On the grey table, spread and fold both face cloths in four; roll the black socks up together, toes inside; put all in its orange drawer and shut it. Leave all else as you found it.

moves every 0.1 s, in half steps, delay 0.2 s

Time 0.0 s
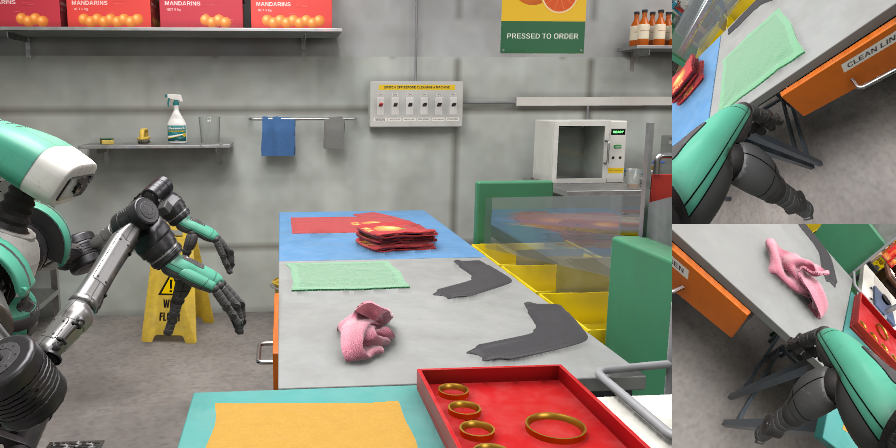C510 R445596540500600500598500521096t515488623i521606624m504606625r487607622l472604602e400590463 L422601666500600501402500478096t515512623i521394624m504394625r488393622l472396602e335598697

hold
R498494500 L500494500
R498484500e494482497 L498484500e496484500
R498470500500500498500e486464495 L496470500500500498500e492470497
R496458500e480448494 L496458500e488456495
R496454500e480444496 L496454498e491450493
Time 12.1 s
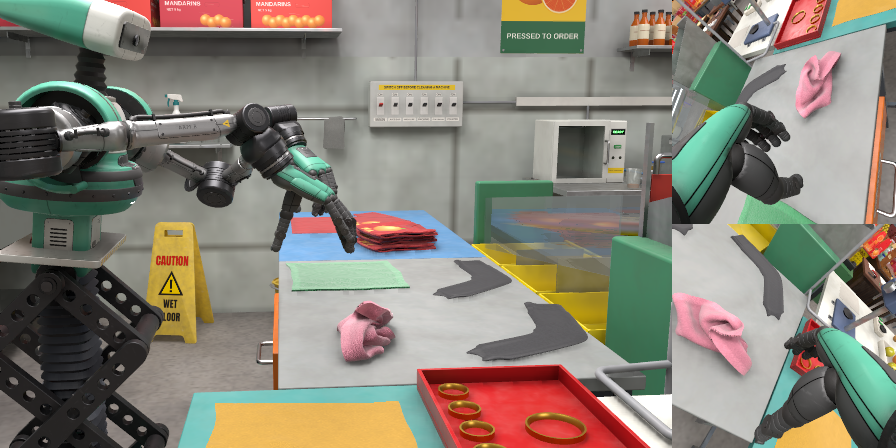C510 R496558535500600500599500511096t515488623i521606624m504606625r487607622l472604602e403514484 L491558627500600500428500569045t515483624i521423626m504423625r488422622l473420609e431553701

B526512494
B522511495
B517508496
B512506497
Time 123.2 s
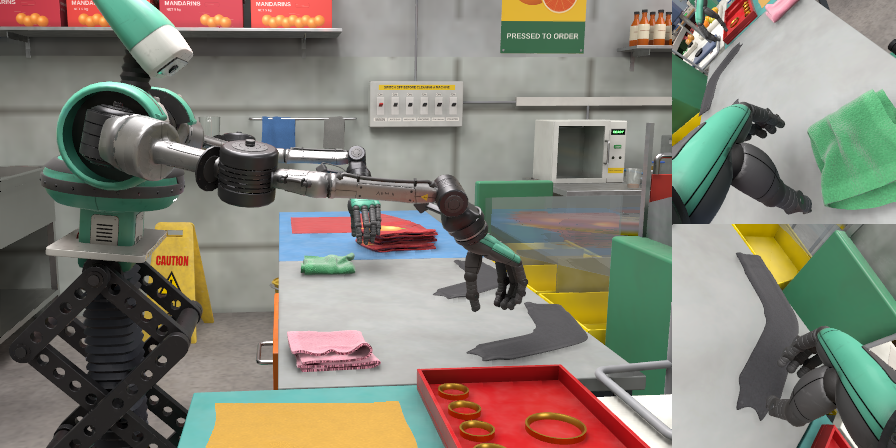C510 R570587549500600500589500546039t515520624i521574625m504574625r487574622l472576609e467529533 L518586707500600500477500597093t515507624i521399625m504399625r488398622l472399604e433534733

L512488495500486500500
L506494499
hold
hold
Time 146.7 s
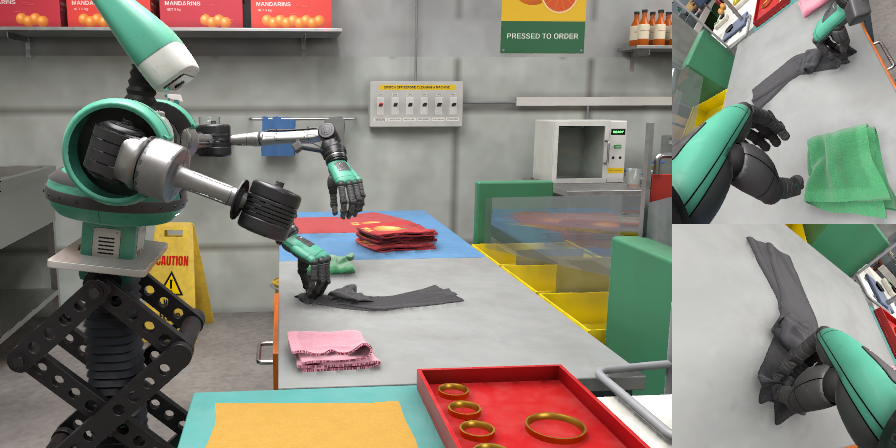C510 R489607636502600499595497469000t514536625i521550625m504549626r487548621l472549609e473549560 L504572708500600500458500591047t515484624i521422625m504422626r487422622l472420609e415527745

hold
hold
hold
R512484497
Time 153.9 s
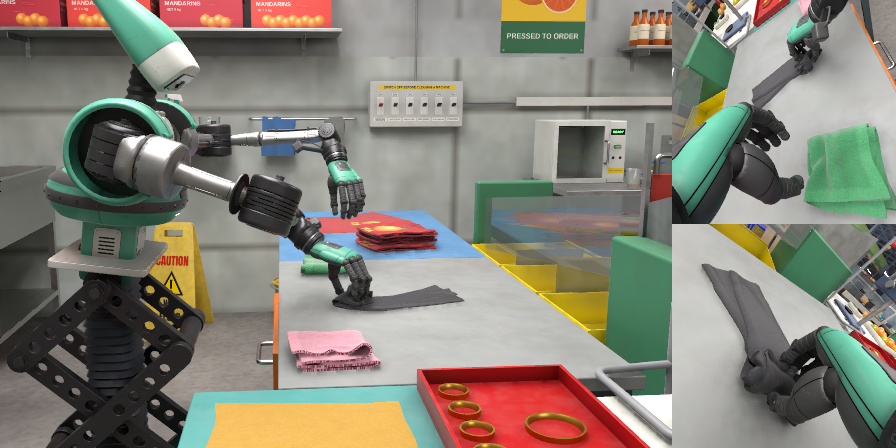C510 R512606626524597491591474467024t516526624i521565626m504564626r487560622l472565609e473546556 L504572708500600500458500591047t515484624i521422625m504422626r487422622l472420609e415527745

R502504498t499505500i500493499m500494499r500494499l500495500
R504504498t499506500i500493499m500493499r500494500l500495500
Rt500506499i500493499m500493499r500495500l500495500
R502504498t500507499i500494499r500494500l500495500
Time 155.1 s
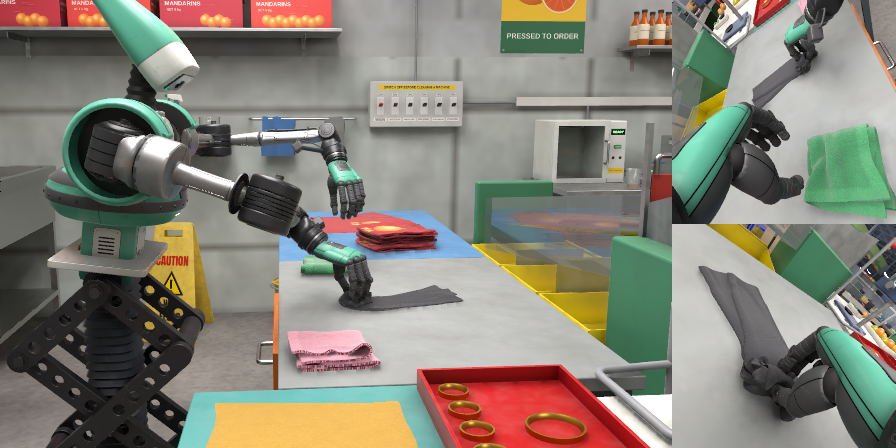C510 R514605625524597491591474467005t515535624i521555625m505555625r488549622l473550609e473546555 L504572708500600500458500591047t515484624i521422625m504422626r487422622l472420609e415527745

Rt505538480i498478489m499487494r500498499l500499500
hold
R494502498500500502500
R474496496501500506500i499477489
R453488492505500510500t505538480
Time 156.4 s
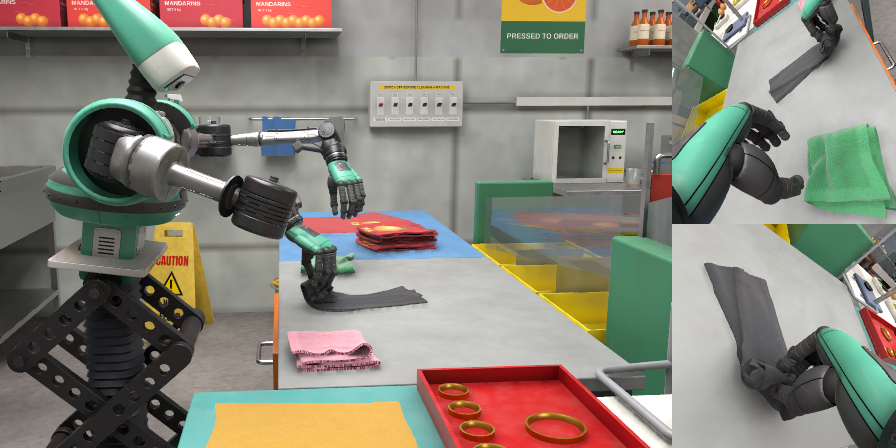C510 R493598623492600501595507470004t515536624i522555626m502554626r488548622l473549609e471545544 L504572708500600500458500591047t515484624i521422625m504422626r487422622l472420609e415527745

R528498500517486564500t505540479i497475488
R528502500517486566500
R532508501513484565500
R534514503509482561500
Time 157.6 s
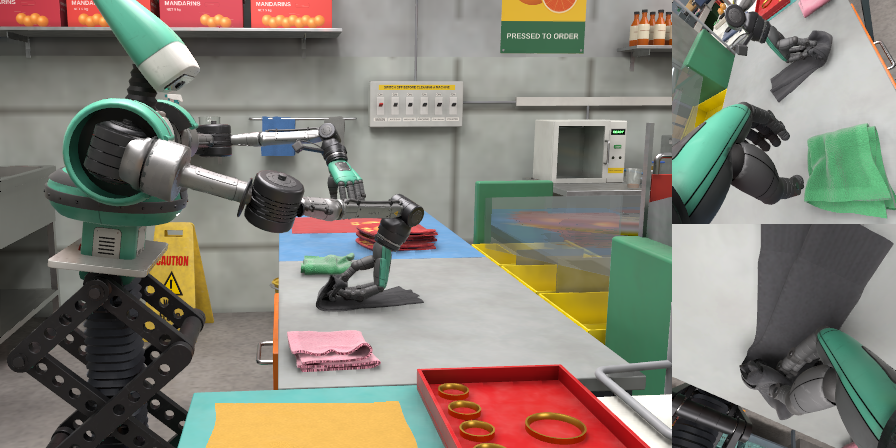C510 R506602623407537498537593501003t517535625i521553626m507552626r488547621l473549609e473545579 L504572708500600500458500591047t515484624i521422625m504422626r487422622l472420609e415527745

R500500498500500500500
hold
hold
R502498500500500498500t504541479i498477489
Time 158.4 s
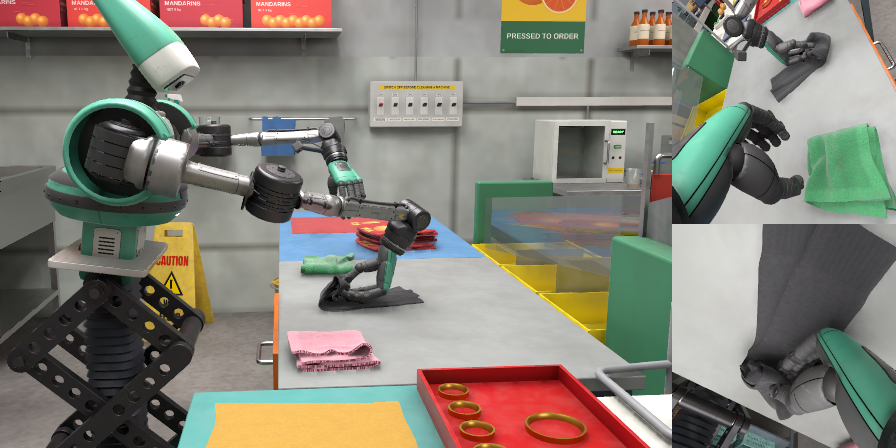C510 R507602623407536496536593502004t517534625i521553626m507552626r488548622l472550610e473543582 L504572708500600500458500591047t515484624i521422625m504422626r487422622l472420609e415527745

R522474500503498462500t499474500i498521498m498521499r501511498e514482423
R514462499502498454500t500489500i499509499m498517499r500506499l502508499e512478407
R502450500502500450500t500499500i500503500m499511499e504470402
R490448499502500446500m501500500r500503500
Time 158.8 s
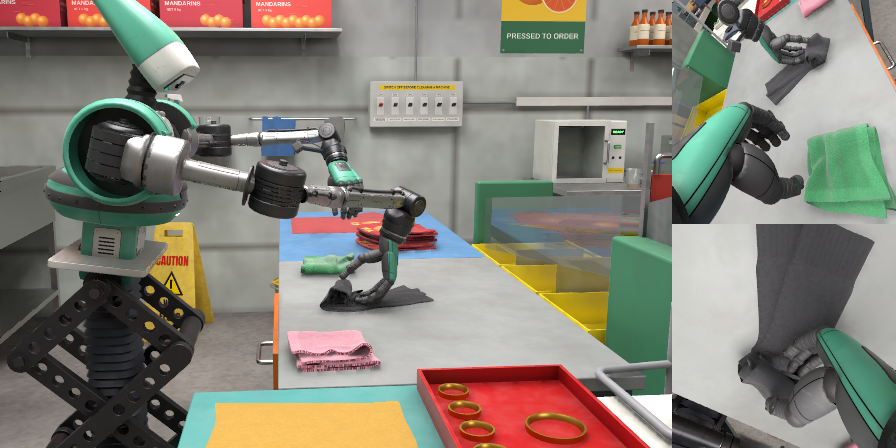C510 R511599623415553496553585503046t515515625i521577626m504576625r487576622l471577610e475540570 L504572708500600500458500591047t515484624i521422625m504422626r487422622l472420609e415527745

R482444500505500442500m501495501
R474456502503500440500m501494501
R472470502503502440500
R470484503501506440500
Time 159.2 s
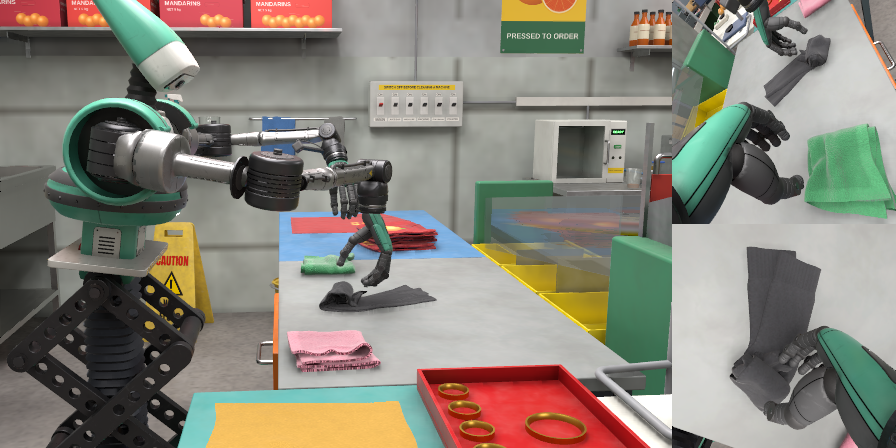C510 R511588623447585498585553503052t515514625i521580625m504582625r487580622l473581610e474532546 L504572708500600500458500591047t515484624i521422625m504422626r487422622l472420609e415527745

R468494503499508440500
R466500503499506440500
R468504501501506442500e500500500
R470506503500506448500
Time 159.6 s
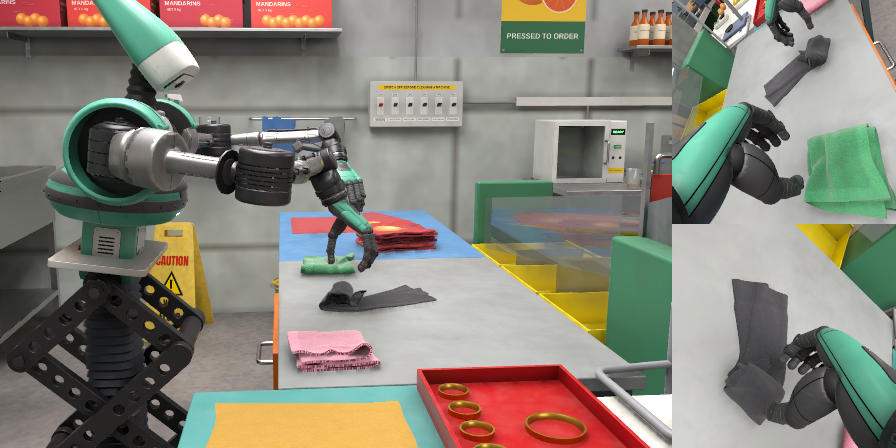C510 R506586623489599499599511499051t515514625i521580626m504580625r487580622l473581610e472531539 L504572708500600500458500591047t515484624i521422625m504422626r487422622l472420609e415527745

R476504504502506456500
R484502503500504472500
hold
hold
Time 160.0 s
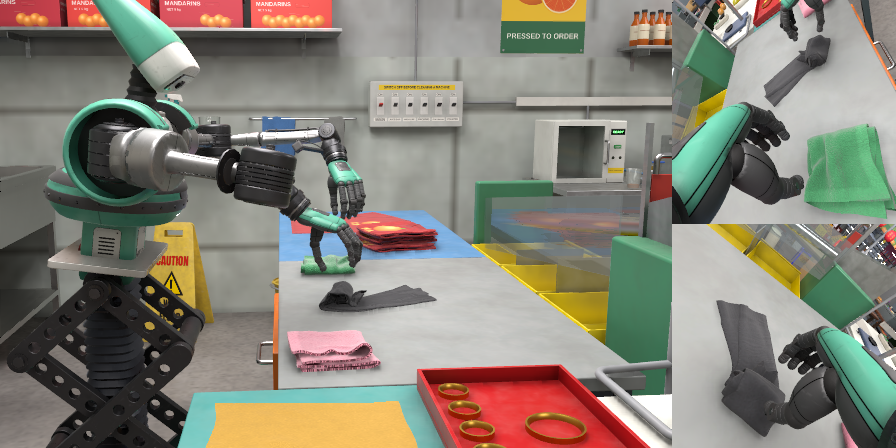C510 R502587624524597499597476495051t515514625i521580626m504580625r487580622l473581610e473533542 L504572708500600500458500591047t515484624i521422625m504422626r487422622l472420609e415527745

hold
hold
R502518498500502500500
R504542498500508500500
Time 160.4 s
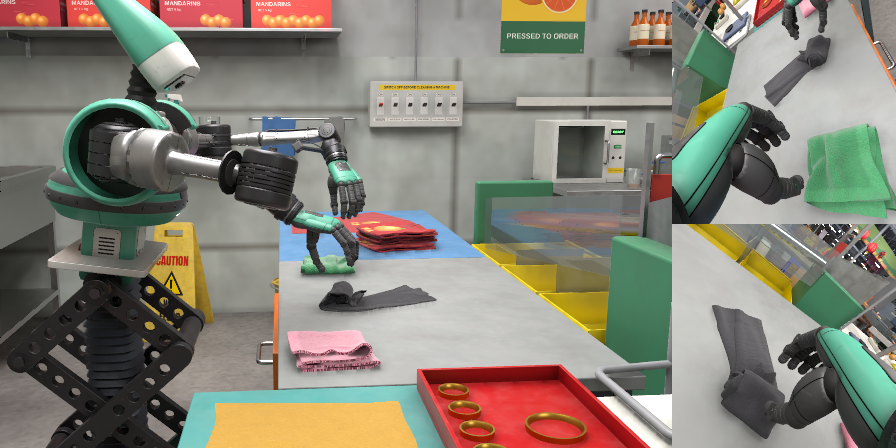C510 R501587624526597499596474494051t515514625i521580626m504580625r487580622l473581610e473533542 L504572708500600500458500591047t515484624i521422625m504422626r487422622l472420609e415527745

R504560496500514500500
R506566497500516500500
R504558496500512500500
R502542496500508500500
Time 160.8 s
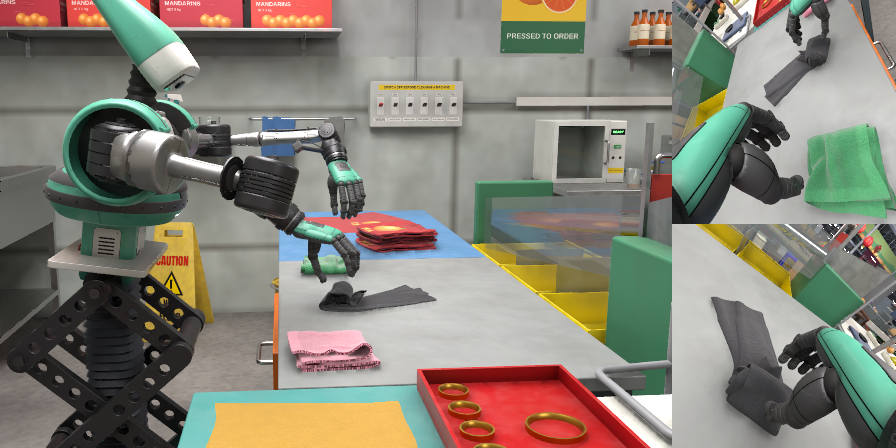C510 R502595623526597497596474489051t515514625i521580626m504580625r487580622l473581610e473537544 L504572708500600500458500591047t515484624i521422625m504422626r487422622l472420609e415527745

R502524498500506500500
R502512498
R500504500
hold
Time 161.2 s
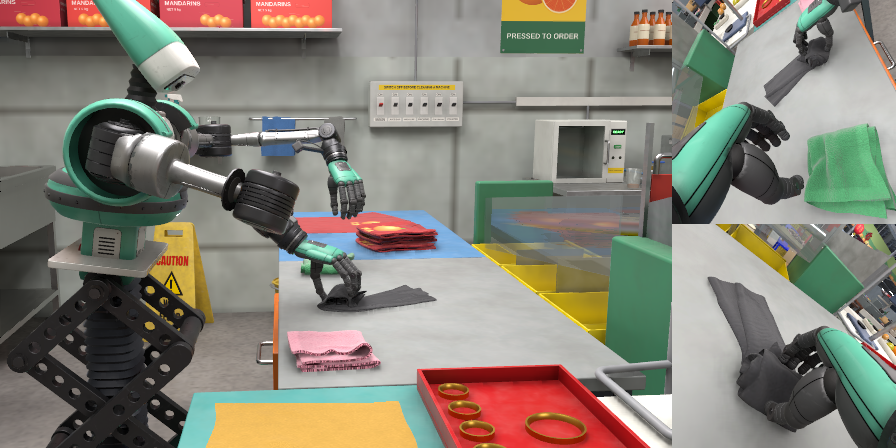C510 R503604623525597495595474482051t515514625i521580626m504580625r487580622l473581610e473543547 L504572708500600500458500591047t515484624i521422625m504422626r487422622l472420609e415527745

hold
Rt501500500
hold
hold
Rt501499500
R500504498
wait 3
R502502500t500504500i500495500m500495500r500495500l500497500
R504504498
R504504498t500505500i500495500m500495500r500495500l500496500
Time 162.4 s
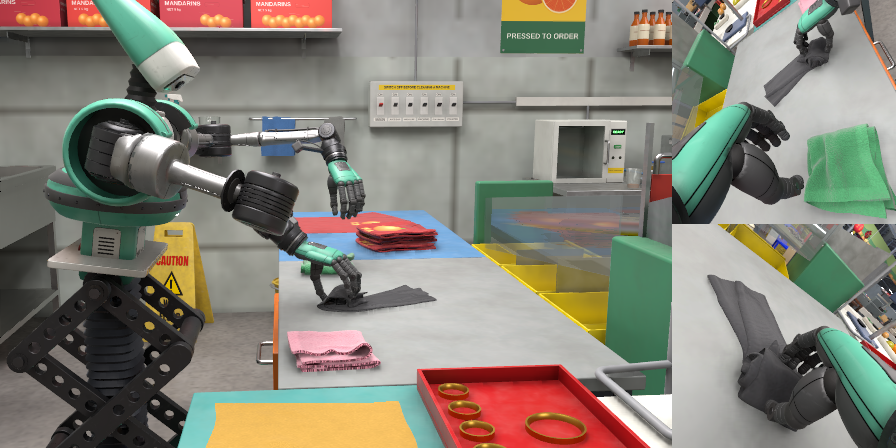C510 R503605623525597495595475482050t515515624i521580626m504580625r487580622l473581610e472544547 L504572708500600500458500591047t515484624i521422625m504422626r487422622l472420609e415527745

R504502498t500504500i500494500m500495500r500495500l500496500
R504502498t500503500m500495500r500495500
R506502499t500503500i500494500m500495500r500495500l500496500
Rt500503500i500494500m500495500r500495500l500496500
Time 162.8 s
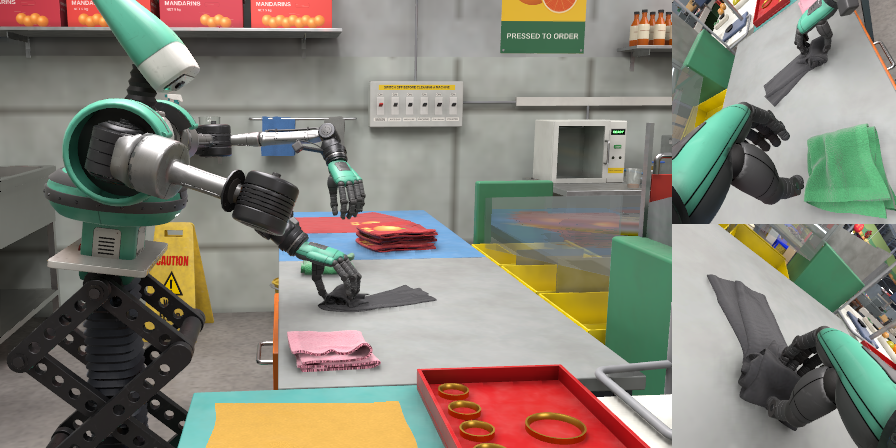C510 R504605623525597495595475482039t515520624i521574626m504574625r487574622l473577609e472544547 L504572708500600500458500591047t515484624i521422625m504422626r487422622l472420609e415527745

R504500498t500503500i500494500m500495500r500495500l500496500
R504502498t500503500i500494500m500495500r500495500l500496500
R506502499t500504500i500494500m500495500r500495500l500495500
Ri500494500m500495500r500495500l500495500
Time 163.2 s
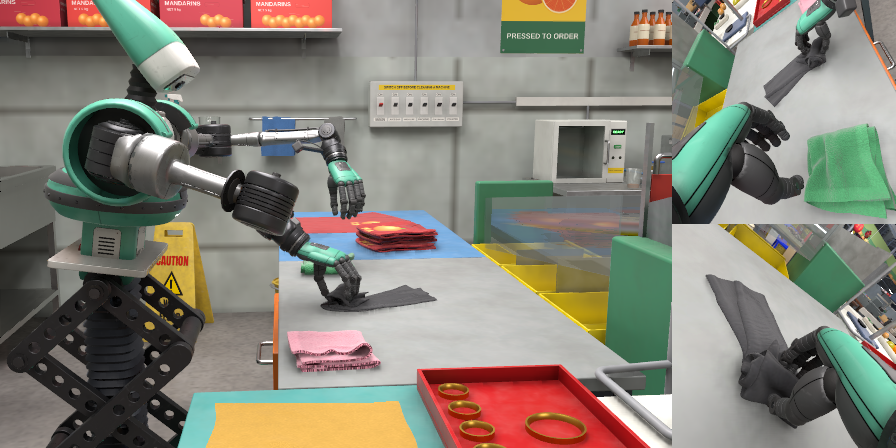C510 R505605622525597495595475482028t515523624i521566626m504567625r487567622l473572609e472544547 L504572708500600500458500591047t515484624i521422625m504422626r487422622l472420609e415527745

R504502498t500504501i500494500m500495500r500495500l500495500
R506502499t500504501i500493500m500495500r500495500l500495500
Rt500505500i500493499m500495500r500495500l500494500
R504502498t500507499i500492499m500494499r500495500l500494500
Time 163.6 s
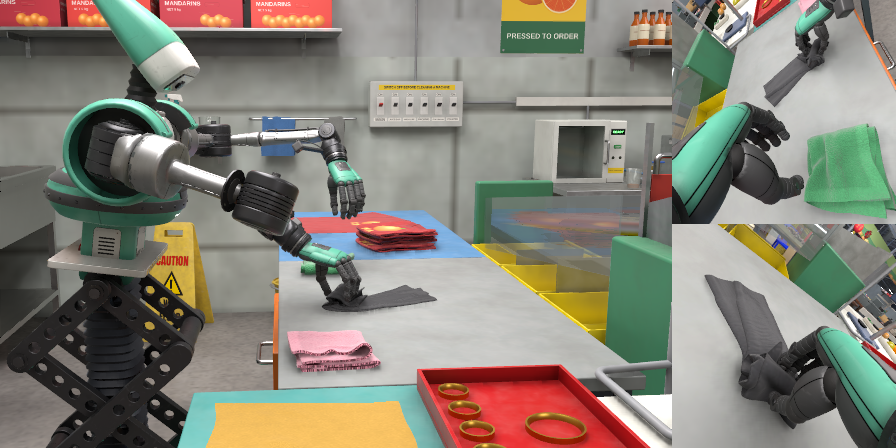C510 R505605622525597495595475482020t515526624i521560626m504562626r487561622l473566610e472544547 L504572708500600500458500591047t515484624i521422625m504422626r487422622l472420609e415527745

R504502498t500508499i500492499m500494499r500495500l500494500
R506502499m500494500r500495500l500494500
Rt500502500i499496499m500495500r500494500l500494500
R504504498m500494499r500494500l500494500
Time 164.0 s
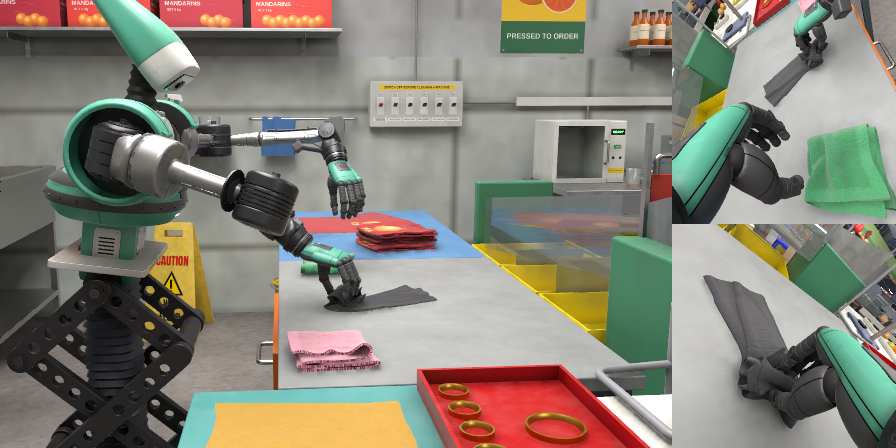C510 R506605622525597495595474482012t515529625i522555627m504556626r487555622l472558610e472543546 L504572708500600500458500591047t515484624i521422625m504422626r487422622l472420609e415527745

R504504498m500493499r500494500l500494500
R504504498m500493499l500495499
R504504498t502521495i499490497m500496498
R504504498t504536487i498482492m501493495
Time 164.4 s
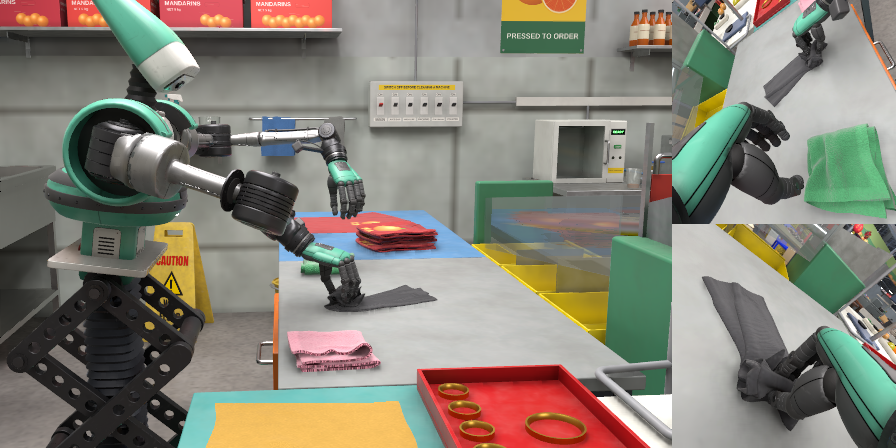C510 R507605622525597495595474482010t514526626i521551626m504551626r487548622l472551610e472543546 L504572708500600500458500591047t515484624i521422625m504422626r487422622l472420609e415527745

R504504498t506547478i497476488m501489493
R504502498
R504502498
R504504498t505544478i496475487m504487493
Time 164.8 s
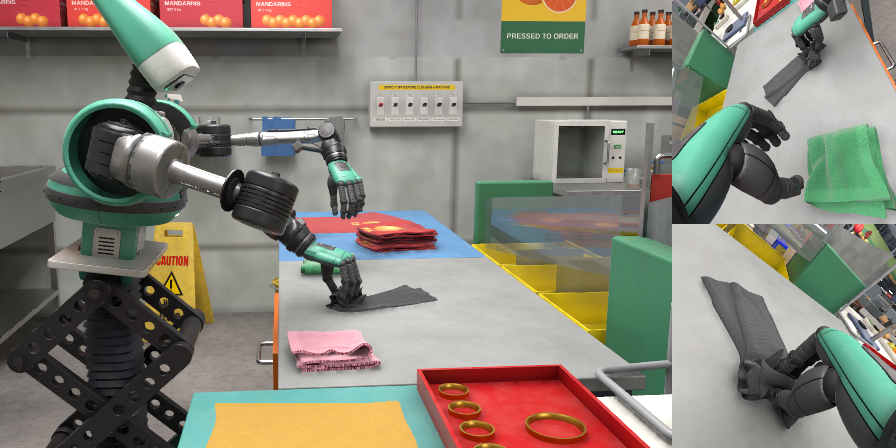C510 R508605622525597495595474482006t515531625i522551626m502551626r487548622l472549609e472543546 L504572708500600500458500591047t515484624i521422625m504422626r487422622l472420609e415527745

hold
hold
R498502500
R482496499502500504500
R462488499501500510500
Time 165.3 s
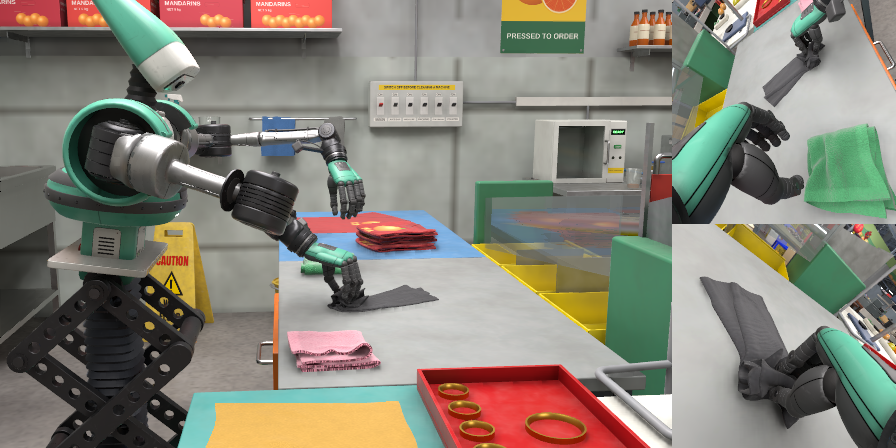C510 R508605622525597495595474482005t515531625i521552626m501551626r487548622l472549609e472543546 L504572708500600500458500591047t515484624i521422625m504422626r487422622l472420609e415527745

R446482499503500512500
R438476501503500514500e499494492
R436474501502500518500e500492494
R442470501504500522500e499492492
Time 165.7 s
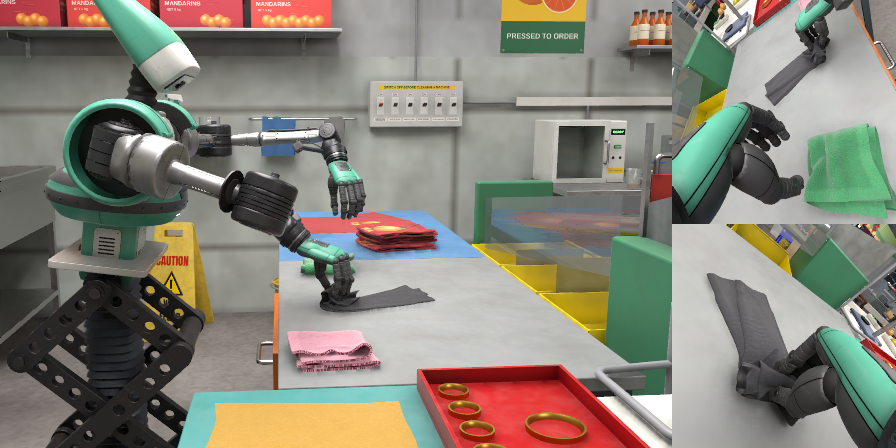C510 R500603622519598497596481482005t515531625i521552626m501551626r487548622l472549609e472543544 L504572708500600500458500591047t515484624i521422625m504422626r487422622l472420609e415527745

R466478503503492536500
R494486503502484550500
R512494503501480556500
R518494505501480558500
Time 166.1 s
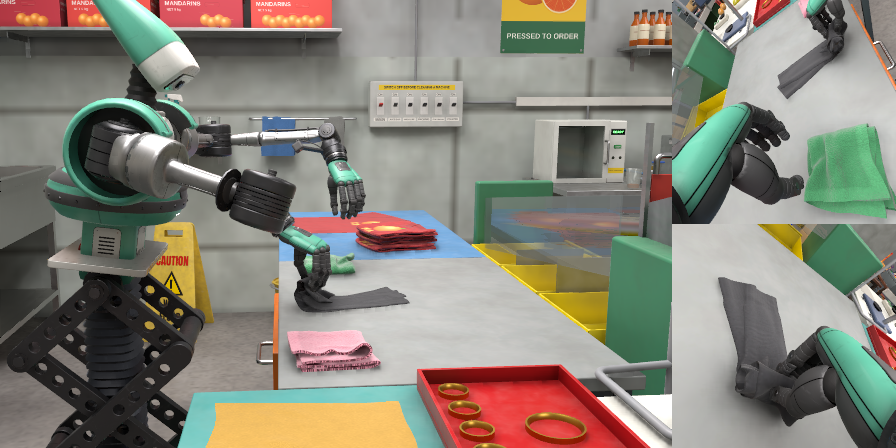C510 R489598622498600499599502485005t515531625i521551626m501551626r487548622l472549609e471541541 L504572708500600500458500591047t515484624i521422625m504422626r487422622l472420609e415527745

R521496508501480558500
R523498510503480558500
R523502510503480558500
R523504510499478556500
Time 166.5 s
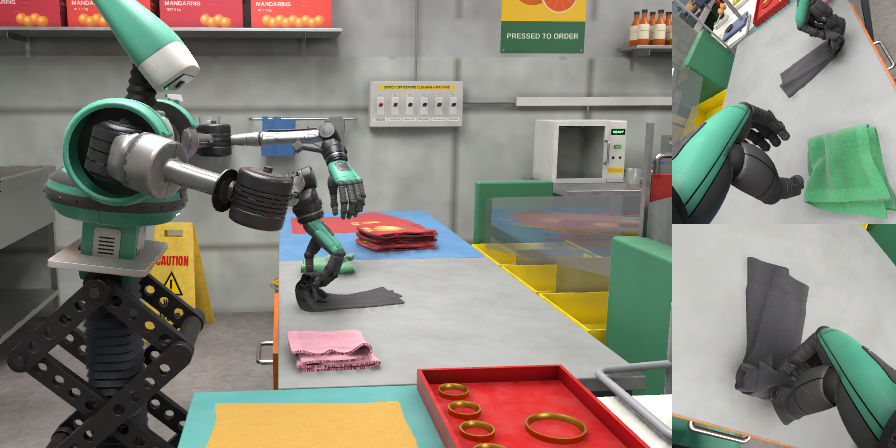C510 R492596624458591497591542500004t516532625i521551626m502550625r487547622l472549609e472541542 L504572708500600500458500591047t515484624i521422625m504422626r487422622l472420609e415527745

R525510512494476554500
R529516514490472549500
R527520514488472543500
R523520512489476537500m503489494
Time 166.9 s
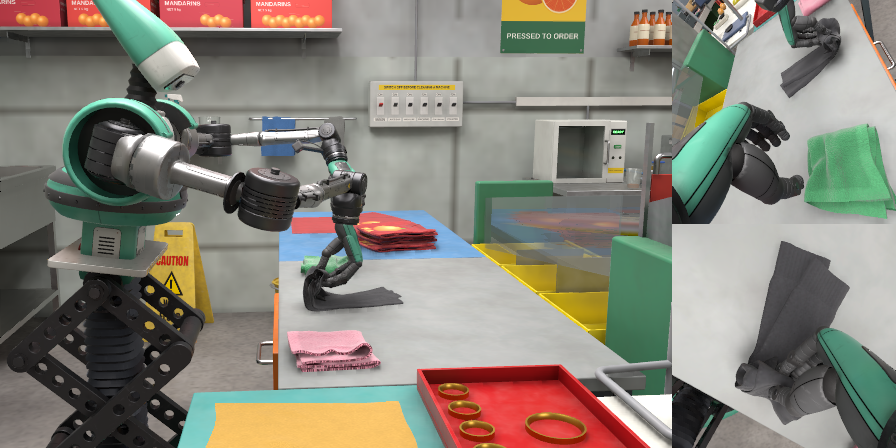C510 R496597626427567485566575511004t516532625i521551626m502549625r487547622l472549609e475543558 L504572708500600500458500591047t515484624i521422625m504422626r487422622l472420609e415527745

R521520510489478531500
R519516508492482527500
R514510505494486520500
R506504500495492510500
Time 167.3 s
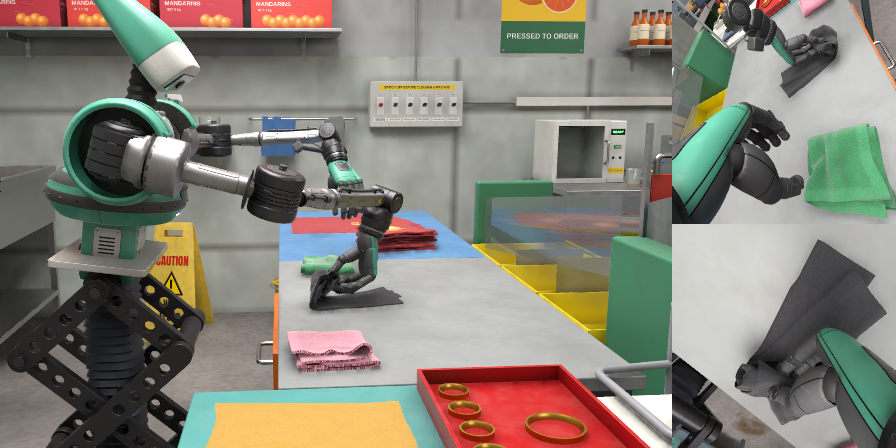C510 R500601628416544467541590515003t517532625i521551626m504549625r487547622l472549609e472542584 L504572708500600500458500591047t515484624i521422625m504422626r487422622l472420609e415527745

R502500498498498504500
Re495498508
hold
hold
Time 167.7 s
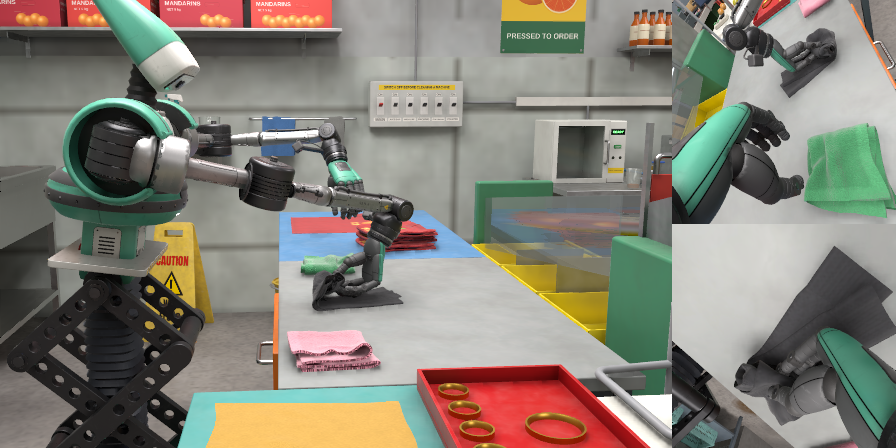C510 R501602628415536462533593515003t517532625i521551626m504549625r487547622l472549609e467541597 L504572708500600500458500591047t515484624i521422625m504422626r487422622l472420609e415527745

hold
hold
hold
hold
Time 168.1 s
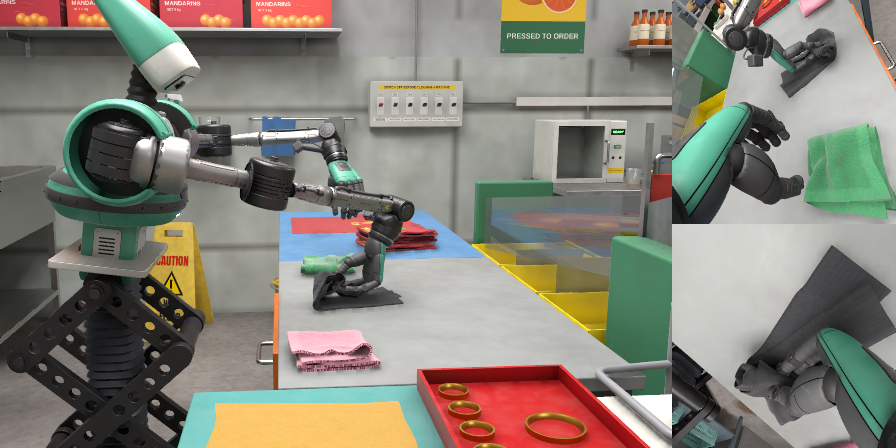C510 R502602628415537462533593515003t517532625i521551626m504549625r487547622l472549609e468541596 L504572708500600500458500591047t515484624i521422625m504422626r487422622l472420609e415527745

R500500498500500500500
hold
Rt503541480i497476488r500501500l500501501
R500498502500500498500t501527489i499490495m500501498r500509501l497509503
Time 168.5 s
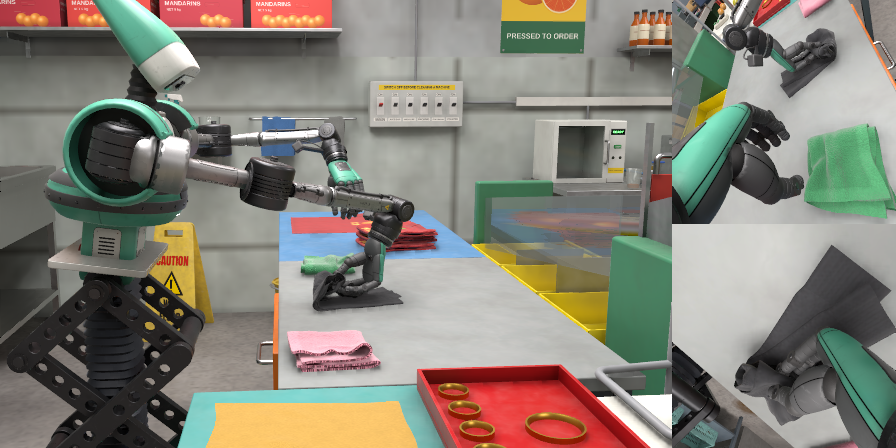C510 R502602628415537462534593515003t517532625i521551626m504549625r487547622l472549609e468541596 L504572708500600500458500591047t515484624i521422625m504422626r487422622l472420609e415527745

R504496502502500494500t499499498i500516501m500519501r499526502l497522503
R510492503505500488500t498479499i499527500m500530501r499531501l499530501
R514488505507500483500t498472500i499527499m500525500r500526499l503527498
R519482508512500475500i499522497m500520498r501514498
